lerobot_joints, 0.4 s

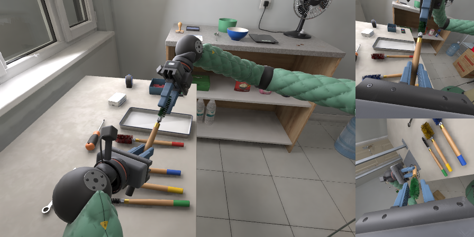R joints 68 50 -52 105 -71 64 -112, 798 -153 270, 16 82 -55, -27 -50 -82, 31. L joints 72 34 -66 91 -52 59 -58, 821 -36 200, -17 -91 -38, -98 19 0, 17. Torso joints 502. Camera 680 308 577, 14 -79 -59, -98 -20 4
{"right_j1.pos": 68.4, "right_j2.pos": 50.4, "right_j3.pos": -51.8, "right_j4.pos": 105.1, "right_j5.pos": -70.7, "right_j6.pos": 64.0, "right_j7.pos": -111.8, "right_grip.pos": 28, "left_j1.pos": 71.8, "left_j2.pos": 34.1, "left_j3.pos": -65.8, "left_j4.pos": 91.2, "left_j5.pos": -51.5, "left_j6.pos": 59.4, "left_j7.pos": -58.3, "left_grip.pos": 15, "t1.pos": 501.8}

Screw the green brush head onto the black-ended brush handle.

{"right_j1.pos": 65.1, "right_j2.pos": 48.4, "right_j3.pos": -46.9, "right_j4.pos": 105.0, "right_j5.pos": -73.4, "right_j6.pos": 67.0, "right_j7.pos": -161.1, "right_grip.pos": 14, "left_j1.pos": 71.7, "left_j2.pos": 34.1, "left_j3.pos": -65.8, "left_j4.pos": 91.2, "left_j5.pos": -51.5, "left_j6.pos": 59.4, "left_j7.pos": -58.3, "left_grip.pos": 0, "t1.pos": 502.8}
